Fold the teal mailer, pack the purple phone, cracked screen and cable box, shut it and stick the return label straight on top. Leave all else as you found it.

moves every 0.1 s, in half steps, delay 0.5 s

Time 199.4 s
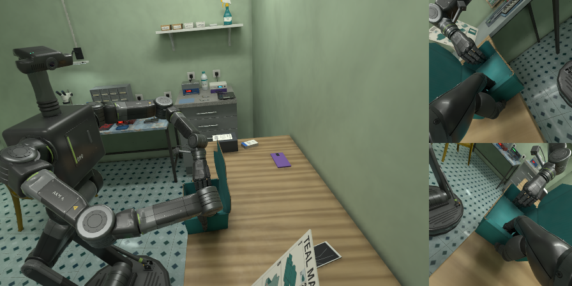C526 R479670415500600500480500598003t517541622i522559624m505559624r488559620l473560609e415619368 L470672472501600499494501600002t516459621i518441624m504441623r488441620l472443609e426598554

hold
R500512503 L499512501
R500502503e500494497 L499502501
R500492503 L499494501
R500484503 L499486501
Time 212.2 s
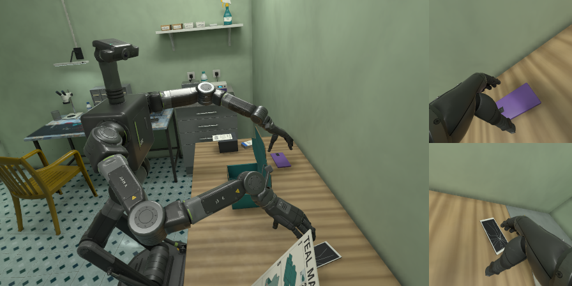C526 R552656390517598510584491446096t515489623i521604624m504604626r488605622l473600605e449619370 L574659534501600500400501493096t515511624i521396625m504395625r487395622l473400604e481587566

R527502484504540499500
R527502484504540499500
R524502487503534500500
R513500493501520501500
hold
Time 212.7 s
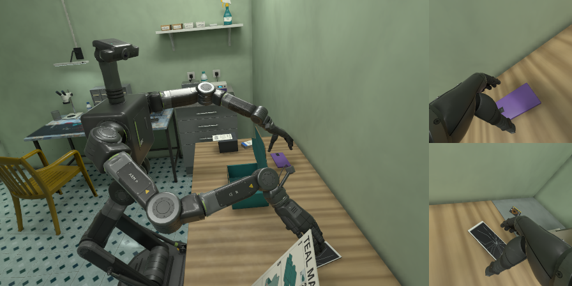C526 R559658386519598507561494421096t515489623i521604624m504604626r488605622l473600605e458619379 L574659534501600500400501493096t515511624i521396625m504395625r487395622l473400604e481587566

hold
hold
hold
R499498501
Lr500503500
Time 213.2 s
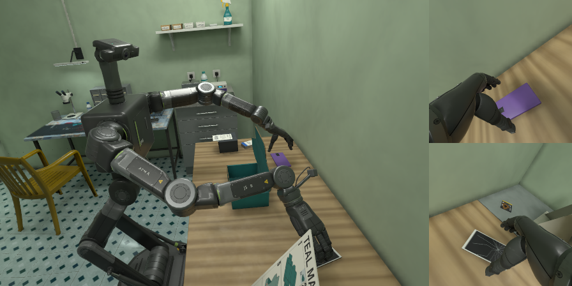C526 R566659382520598504535497406096t515489623i521604624m504604626r488605622l473600605e468617391 L575659534501600500400501493096t515511624i521396625m504395625r487395622l473400604e481587566

Lt500501500i501499500m501499500r500527499l500510504
Li502498500m502499500r501555481l504539501
Lt500501500m502499500r502557455l507559478
Lt500501500m501499500r503535451l505547453
Ll503519456
Ll500502478
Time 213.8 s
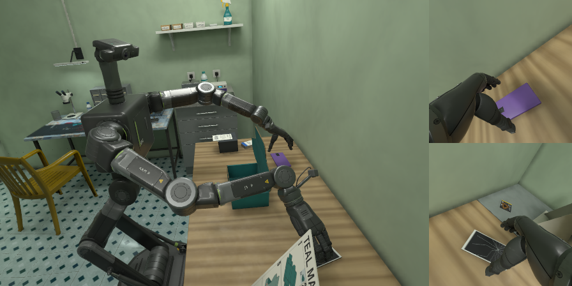C526 R566659382521598504535497406096t515489623i521604624m504604626r488605622l473600605e468616391 L574659534501600500400501493096t515511624i521396625m504395625r487396622l473399604e481587566

Lr500500497l500499493
Lr500499495
Rm500501500r500496501 Lr500499496
Rt500499500i501501500m501501500r499477499l500491504 Lr500500498
Ri502502500m502502500r501444479l504460501 Lr500500499
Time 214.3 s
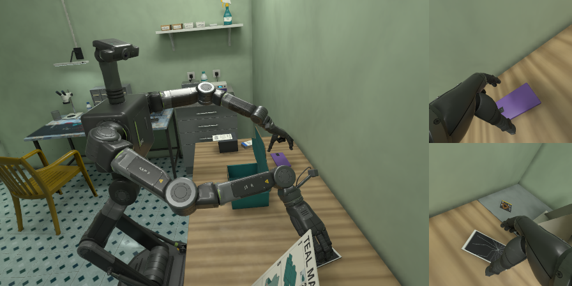C526 R566659382521598504535497406096t515489623i521604624m504604626r488605622l473600605e468616391 L574659534501600500400501493096t515512623i523395624m506394625r490460573l479462567e481587566

Rt500499500r502442454l507441478
Rt500499500i502500500r503465449l505452454
Ri501500500r501490466l502480457
Rl500499476
Rr500500496l500502493
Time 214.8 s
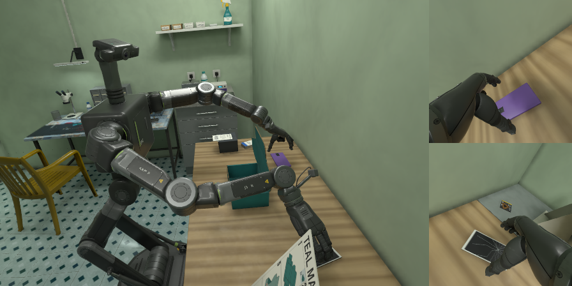C526 R566659382521598504535497406096t515489623i521604624m504605626r487597622l473598606e468616391 L574659534501600500400501493096t515512623i523394624m506394625r490460567l479461560e481587566

Rl500501497
Rl501500499
Rl501500499
hold
hold
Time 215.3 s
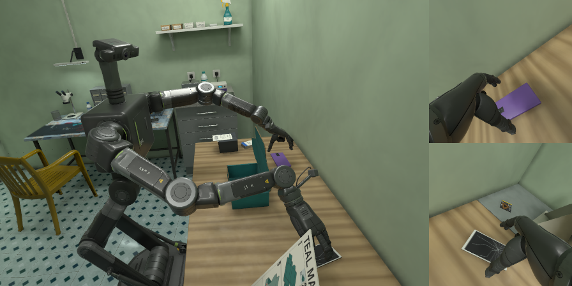C526 R566659382521598504535497406096t515488623i524604625m506606626r490540568l478538563e468616391 L574659534501600500400501493096t515512623i523394624m506394625r490460566l479461560e481587566

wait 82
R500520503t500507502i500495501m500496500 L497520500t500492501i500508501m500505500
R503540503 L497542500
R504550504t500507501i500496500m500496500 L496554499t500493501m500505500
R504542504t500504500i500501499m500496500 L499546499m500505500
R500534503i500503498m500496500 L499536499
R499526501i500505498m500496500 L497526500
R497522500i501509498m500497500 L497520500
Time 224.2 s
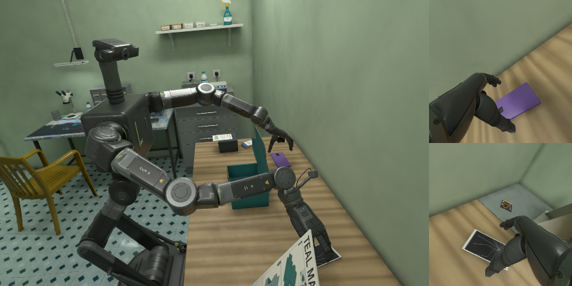C526 R566662382520598504535497406096t515491624i524600626m506604626r490540566l479539560e468617392 L574662534501600500400501493095t515508624i523399625m506397625r490460566l479461560e481587566

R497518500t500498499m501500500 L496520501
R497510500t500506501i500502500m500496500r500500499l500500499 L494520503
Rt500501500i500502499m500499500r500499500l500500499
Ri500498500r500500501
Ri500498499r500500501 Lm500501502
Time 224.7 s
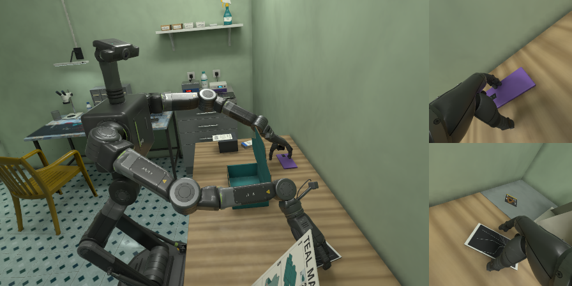C526 R567672383520598504535497406084t515497625i523595627m506598626r490540566l479539560e469620396 L575672534502600500400502493086t515504624i523402625m506402625r490460566l479461560e482595563

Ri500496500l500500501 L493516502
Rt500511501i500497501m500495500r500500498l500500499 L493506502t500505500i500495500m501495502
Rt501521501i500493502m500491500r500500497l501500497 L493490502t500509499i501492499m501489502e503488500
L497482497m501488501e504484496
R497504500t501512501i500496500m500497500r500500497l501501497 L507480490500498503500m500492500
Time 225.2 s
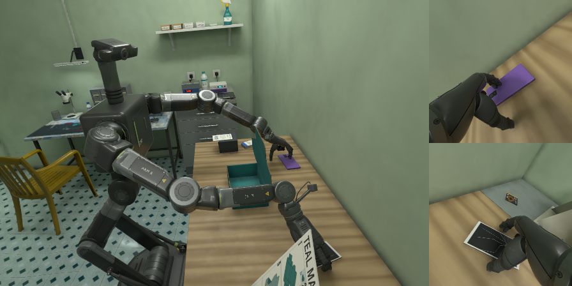C526 R567673382521598504535497406086t515497624i524599626m506596625r490540566l479539559e469620397 L575672534504600500400504493086t515504624i523403625m506403624r490460566l479461560e482596562

Rt500490499i500504498m500508500r500500502l500500502 L514484483500496500500i500499500m499499500
Rt499485498i500506498m500509500r500500502 L518490478500496500500m499503499
Rt499484498l500500503 L518496481500496500500
Rt498486498m500502500r500501501 L517500483501496499500
Rt499496499l500500501 L511506489
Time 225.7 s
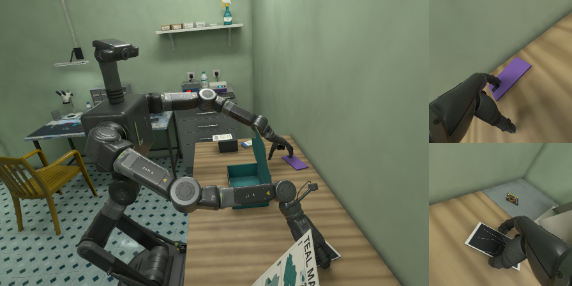C526 R567673383520598505535497406066t515509625i523591627m506588625r490540564l479539557e469620397 L575671534502600500400502493096t515511623i524395624m507392626r490460566l479461560e482594562

Rt500503500r500500501 L504514493
Rt500505501 L499520499
Rt500504501 L499522499499500499500
Rt500504501m500501501 L497518500
Rt500504501
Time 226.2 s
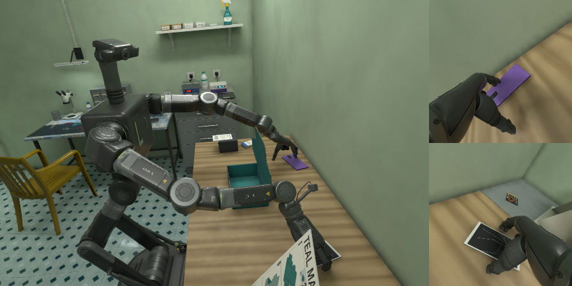C526 R567674383521598504535496406089t515492624i523596625m506596625r490540566l479539559e469620397 L580670529502600501401503489096t515512623i524394624m506394625r490460566l479461560e484596554

Rt500504501 Lm501498501
Rm499501500
R500502500500500500500t500503500 Lm501497502
Rt500503500
hold
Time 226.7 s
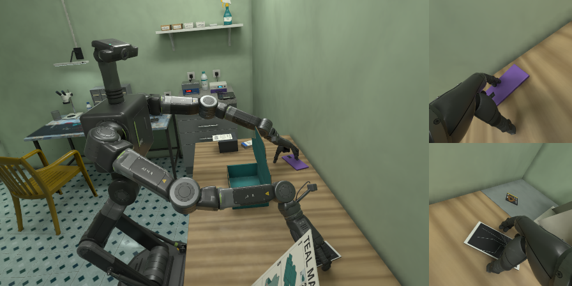C526 R567674383521598504535496406086t515496624i523596625m507597625r490540566l479539560e469621397 L581673528505600500401505489096t515512623i524394624m506395624r490460566l479461560e484600550

Rt500503500 L493516502m501498501
Lm500500501
Rt500505500i500496500m500497500 L490514502
Rt500506500i500491500m500491500 L484512502m500501501
R500500500t500506500i500489500m500488500 L479510505
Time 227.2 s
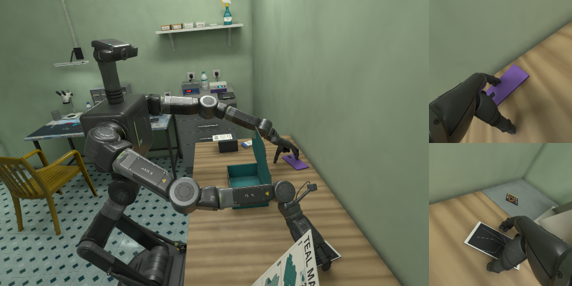C526 R567673383521598504535497406085t515497624i523596625m506597625r490540566l479539560e469620397 L581673528506600501401506489096t515512623i524394624m506392625r490460566l479461560e484600550

Rt499507500i500495500m500494500 L471508513499504507500m501503501
Rt499507500i500497500m500495500 L465508522499508507500m500507502
R496500501t500503501m500499500 L464506526500508506500m499510502
Rt500507501i500497500m500496500r500500498l500500499 L464506529500506506500m499512502
Rt500509501i500496500m500496500r500500497l501500497 L464506529500506506500m498513502e489484543
Rt500508500r500500497 L464508529500508506500m498512502e489486540
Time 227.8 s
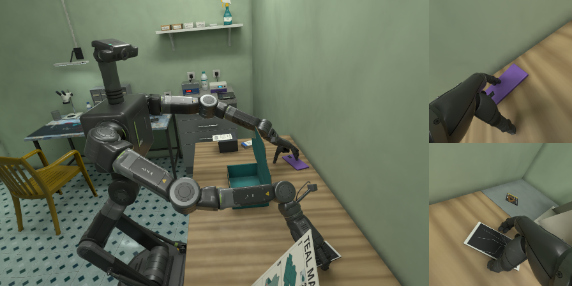C526 R567673383521598504535497406073t516501624i523588625m507591625r490540566l479539560e469620397 L580673528506600501401506489096t515512623i524394624m507388625r490460566l479461560e484599552

Rt500508500r500500497l501501497 L465508527499508504500m498511502e488488538
R493502502500496500500i500498500m500497500r500500497l500500498 L467508529499508504500m498511503
R476502507500482500500t499507500i500498500m500495500r500500497l500500498 L465508527500506506500
R459502511500468500500t499505500i500498500m500495500r500500497l500500498e448526430 L468504525500506506500t500494501i500504501m499508501
R448502514500462500500t498503500m500496500r500501498l500501498e439524422 L475488517i500505501m500507500
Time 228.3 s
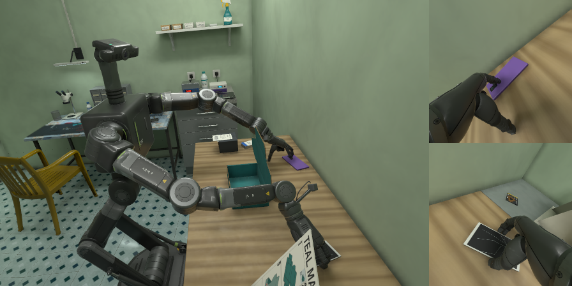C526 R567673383521598505535497406064t515506625i523583625m507586625r490540565l479539558e469621397 L574673534505600501400505496096t515512623i524394624m508390624r490460566l479461560e482594564

R445502516499460501500t498502500i500499500e441516429 L486472509t500496501m500505500
R447502518499460501500t498501500i501500500m500497500r499501501l500500501 L500460500500498503500m500502500
R448502516500460500500 L511462494500494503500
R448502516501460501500t497500500i500501500m499498500r500500502l500500502 L527474490500486503500
R448502516501460501500r500500502l501500502 L538486487500478503500
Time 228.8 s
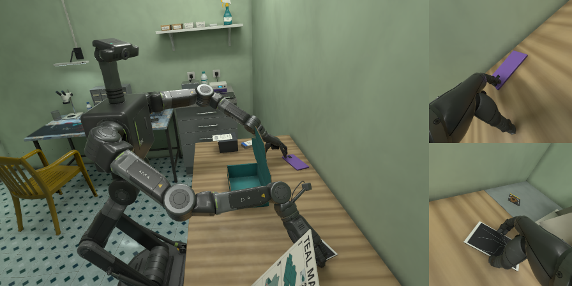C526 R564673384521598507545497411059t517510625i523581625m507586625r490540560l479539555e463623390 L567672539505600500400505503096t515511623i524396625m506394625r490460566l479461560e478591574

R448502516500460500500r500500503l501500502 L544492484500476503500
R449502515500460500500t499500500 L539494485500480500500
R448502514501460501500l500500501 L522494491500488500500
R448502514501460501500
R448502514500460500500i500499500
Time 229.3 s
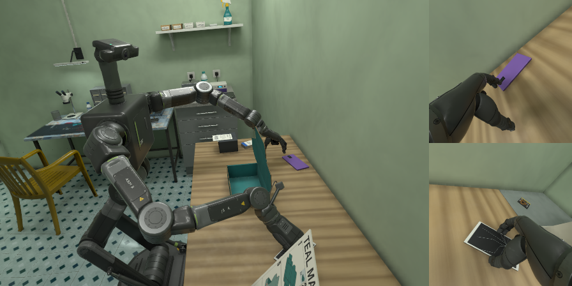C526 R551673388517598512572496431059t516509625i524581626m507586626r490541561l478540555e449626374 L569666540503600500400503498092t515507624i524399625m506400625r490460566l479461560e478587574

R451502514499460501500t498501500m501496500
R452502509499460501500m501496499r500500499l500500499 L500498503
R452502509500460500500
R453502508501462501500m500497500
R452504509500462503500t500501499 L497498500
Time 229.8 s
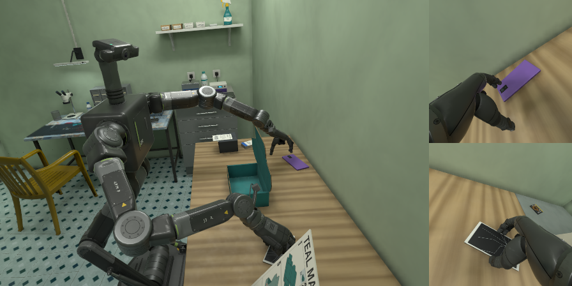C526 R540673392512598518591496458060t516509625i524582625m506587626r490541563l479540557e437623364 L576665536501600500401501485092t515507624i524399625m506400625r490460566l479461560e482591562

R452504509500460503500t501500500l501500501
R452504512500460503500m499498500r500500501e480474483
R452506512500460503500t500499500i500503500r500500504l500499503
R451506511500460503500t500499500i500504500m500498500r500500502
R452504509500460503500r500500502
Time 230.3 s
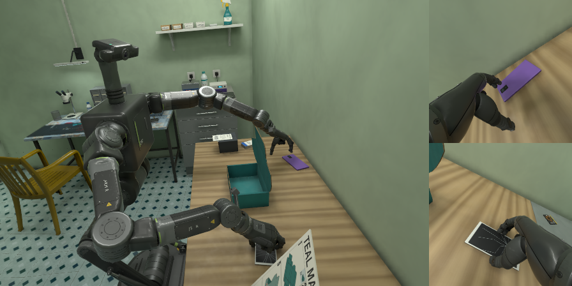C526 R528673394506598520599496491059t514510625i524581625m507585625r490541563l478540556e428617357 L577665537501600500401501485092t515507624i524399625m506400625r490460566l479461560e482591562

R449504509500460503500
R449504509500460503500m500496501
R451504508500460503500
R451504508500460503500
R451504508500458503500
